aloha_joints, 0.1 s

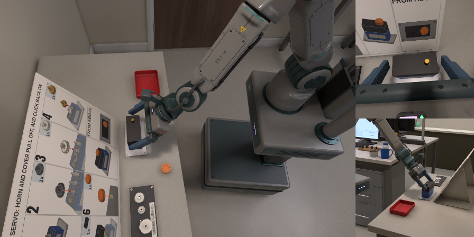R joints -12 29 17 118 -125 21 -49, 611 225 70, 70 14 -69, 20 -98 0, 110. Torso joints 424. Camera 512 528 688, -5 -50 -87, -99 -5 9
[-0.207, 0.501, 0.300, 2.061, -2.179, 0.360, -0.849, 1.00, 0.424]

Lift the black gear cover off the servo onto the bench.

[-0.210, 0.500, 0.298, 2.060, -2.174, 0.357, -0.854, 0.64, 0.424]
